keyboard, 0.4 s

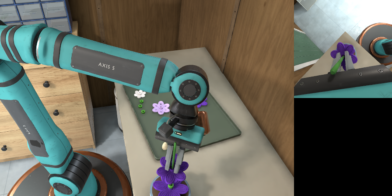R 64 597 388, -16 91 -39, -92 1 38, 13. Camera 785, 0 67 74, 100 1 0

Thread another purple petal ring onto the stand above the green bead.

> f27 w1 x1
